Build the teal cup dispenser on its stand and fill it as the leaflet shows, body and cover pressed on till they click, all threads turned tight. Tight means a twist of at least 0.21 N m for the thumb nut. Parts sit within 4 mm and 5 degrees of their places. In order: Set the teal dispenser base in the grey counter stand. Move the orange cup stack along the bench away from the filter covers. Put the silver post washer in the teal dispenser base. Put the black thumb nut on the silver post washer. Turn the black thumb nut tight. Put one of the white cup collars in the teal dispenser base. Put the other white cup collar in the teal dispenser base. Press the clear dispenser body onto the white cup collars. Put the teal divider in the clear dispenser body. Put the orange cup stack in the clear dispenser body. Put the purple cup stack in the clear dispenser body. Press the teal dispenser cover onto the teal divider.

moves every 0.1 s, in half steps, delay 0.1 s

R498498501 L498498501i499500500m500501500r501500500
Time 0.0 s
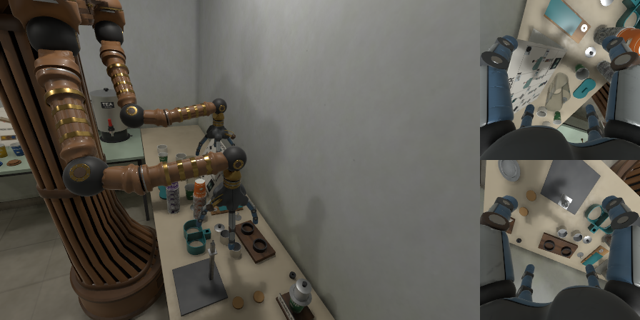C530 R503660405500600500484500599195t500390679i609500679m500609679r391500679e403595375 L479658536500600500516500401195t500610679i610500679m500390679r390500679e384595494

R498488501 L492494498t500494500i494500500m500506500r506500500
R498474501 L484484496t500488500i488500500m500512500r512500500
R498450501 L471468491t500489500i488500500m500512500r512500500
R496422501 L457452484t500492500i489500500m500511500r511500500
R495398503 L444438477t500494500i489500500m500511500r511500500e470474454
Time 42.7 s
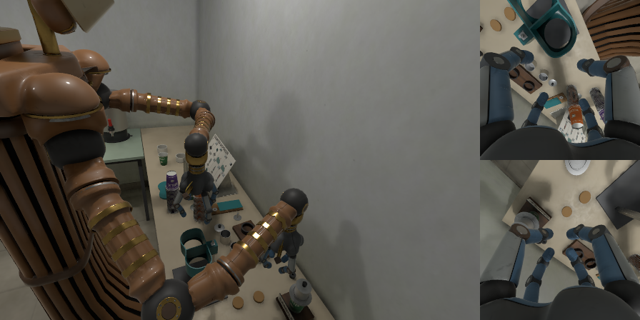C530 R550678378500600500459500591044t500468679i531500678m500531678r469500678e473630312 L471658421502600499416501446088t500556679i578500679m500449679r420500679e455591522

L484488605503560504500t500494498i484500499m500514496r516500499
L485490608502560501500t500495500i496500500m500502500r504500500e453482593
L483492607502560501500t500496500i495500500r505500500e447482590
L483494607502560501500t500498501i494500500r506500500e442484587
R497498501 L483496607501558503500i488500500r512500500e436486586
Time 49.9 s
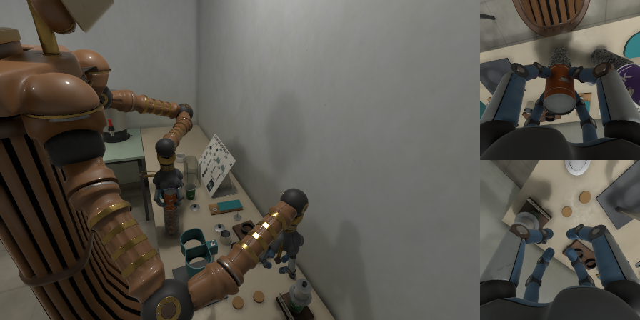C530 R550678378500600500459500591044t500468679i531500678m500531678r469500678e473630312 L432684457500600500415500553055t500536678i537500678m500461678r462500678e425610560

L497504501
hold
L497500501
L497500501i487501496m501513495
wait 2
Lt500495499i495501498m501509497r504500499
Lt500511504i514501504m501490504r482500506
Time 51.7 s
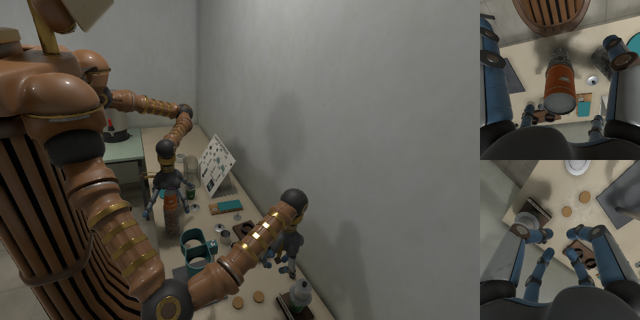C530 R550678378500600500459500591044t500468679i531500678m500531678r469500678e473630312 L432685457500600500415500553195t500611679i640500663m500390679r359500662e425610560

R513492518500492500500e525470504 L497468501t500488500m500512500
R528508533499484497500e537464515 L500440500t500491500m500511500
R543530546500474496500e544474533 L504414500t500494500m500511500
R552546555500460496500e544486549 L511392501t500495500m500511500
R555556559500452496500e542492557 L520382506t500495500m500511500
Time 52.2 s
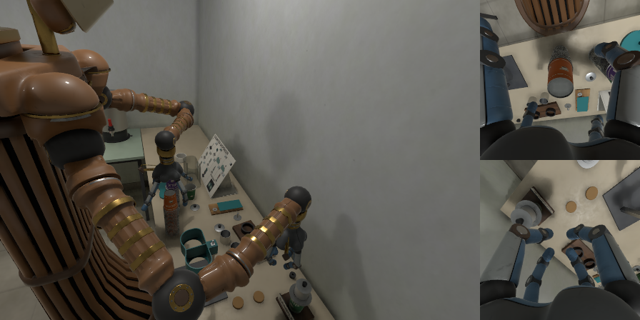C530 R557680385501600500448501585044t500468679i531500678m500531678r469500678e480624315 L433672456501600500415501553169t500594679i641500662m500406679r359500662e428604560

R552562560499448493500e540496560 L538390527500502500500t500494500m500511500
R551564557499446493500e535504562 L555414550500504500500t500493500m500511500
R548568555499448493500e529516568 L573462571t500492500m500511500
R545570551499454493500 L584508581502502501500t500492500m500511500
R535566541499466493500 L585542582502502501500t500492500m500512500
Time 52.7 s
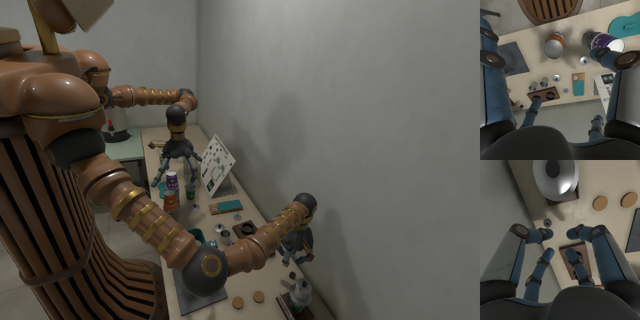C530 R572698400503600500414503551044t500468679i531500678m500531678r469500678e491624331 L445649466501600500416501554142t500584679i641500662m500423679r359500662e425589568

R523558526499476493500 L580564575500502500500t500492500m500512500e457524529
R509542512 L573580567501502498500t500492500m500512500
R501526503 L569588562502502496500t500492500m500512500
L563596556502504496500t500490500m500512500
R496502500 L558602552t500489500m500513500e484542500
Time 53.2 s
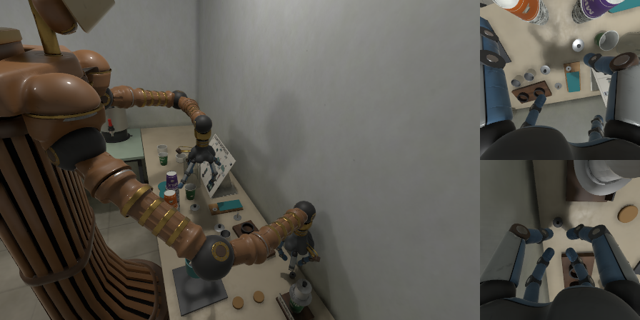C530 R578712406506600500406506534044t500468679i531500678m500531678r469500678e493627341 L467667485499600500418499557111t500571679i641500662m500441679r359500662e414596575

L551608548499502497500t500488500m500513496e489540494
L544614542499502497500t500487499m500513490
L535618532502502496500t500487499m500511488
L525616525502502496500t500487497m500512488e497554480
L515600515t500488493m500504493e499546481
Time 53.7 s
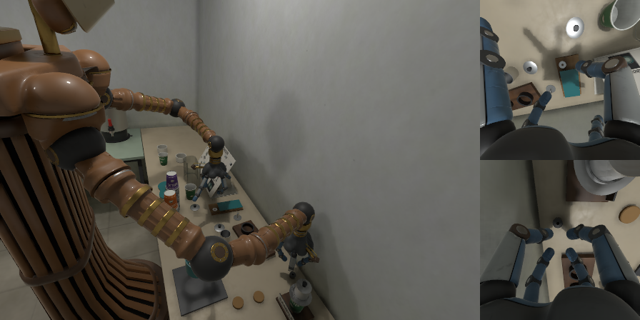C530 R578713406507600500406506534044t500468679i531500678m500531678r469500678e492627340 L481697497499600500419499559071t500552679i641500662m500462670r359500662e411609572

L505582507t500490491m500504497e498540483
L500558504t500490489m500503499
L497534501t500490493i505500495m500502499
L497514501t500497500i504500497m500505498r496500496
Lt500504503i505500495m500501500r495500495
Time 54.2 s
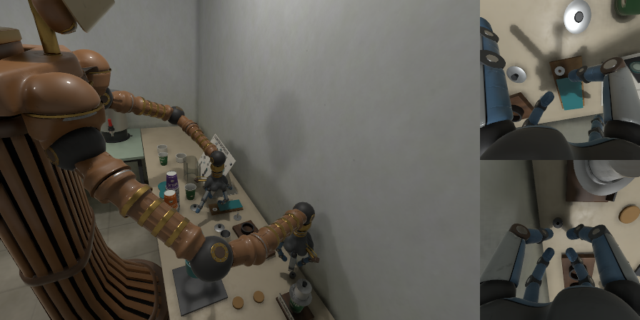C530 R578713406507600500406506534044t500468679i531500678m500531678r469500678e492627340 L483716499499600500420499559045t500534666i641500662m500469663r359500662e411618569

Lt500500497
Lt500497495i503500497
Lt500495496
Lt500499499i500500501m500503499r495500495
Li500499500m500499500r494500495
